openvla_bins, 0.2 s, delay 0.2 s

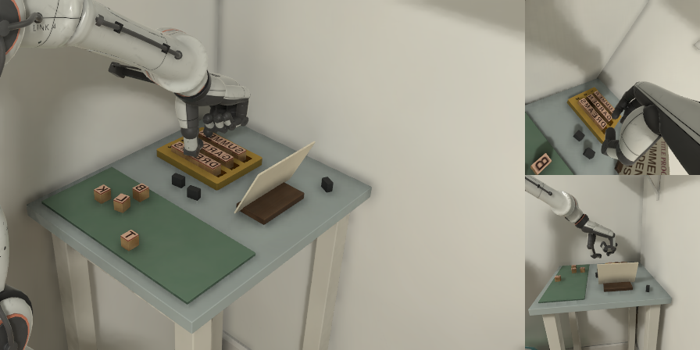R -109 -60 1289, -2 77 64, 38 -59 72, 11, tips 25 44 155, 25 90 157, 9 62 105, -14 58 94, -30 55 84. Camera 769, 6 -83 -55

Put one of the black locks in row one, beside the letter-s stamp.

127 129 126 126 144 138 21 128 128 128 128 128 128 128 128 128 128 128 128 128 128 128
